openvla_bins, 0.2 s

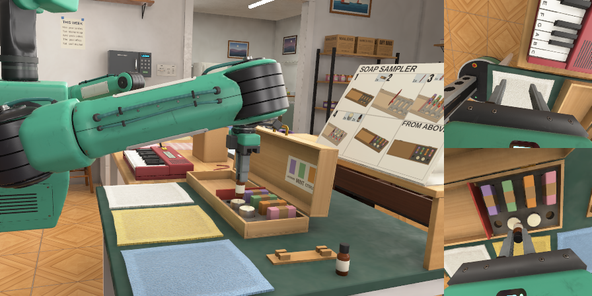R 53 77 1062, -4 98 18, 35 18 -92, 18. L -315 -15 1348, -4 98 17, 94 -2 35, 51. Base. Camera 379, 5 -98 -17

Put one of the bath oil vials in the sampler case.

118 127 154 128 128 128 31 128 128 128 128 128 128 118 128 128 128
